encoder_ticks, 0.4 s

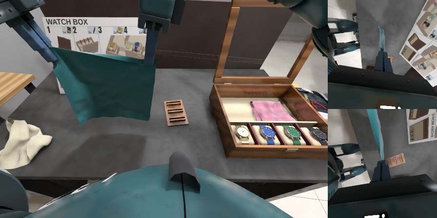R joints 104 7 -70 87 -74 101 -10, 387 67 281, -2 20 -98, 100 9 0, 2. L joints 148 65 -120 109 -53 96 137, 366 279 286, 2 -21 -98, 100 5 1, 2. Torso joints 258. Base. Head 6 49. Camera 107 8 433, 66 7 -75, 10 -100 0
3236,2127,1255,3036,1208,3194,1940,2,3731,2786,685,3293,1449,3139,3602,2,258,0,0,2048,2113,2603

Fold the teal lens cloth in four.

3235,2129,1256,3054,1211,3191,1955,1,3737,2799,688,3311,1448,3143,3611,0,258,0,0,2048,2114,2603
